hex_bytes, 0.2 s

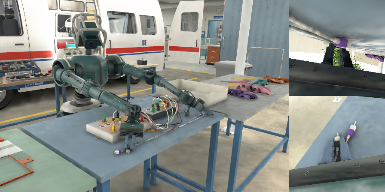R -57 506 1029, -9 53 -84, -100 -1 10, 15. L 439 508 1562, 85 53 8, -8 -2 100, 15. Base. Camera 523, 1 25 97, 100 -2 0

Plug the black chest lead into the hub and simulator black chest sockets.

800800800800800800DDD800800800800800800DEA800800800
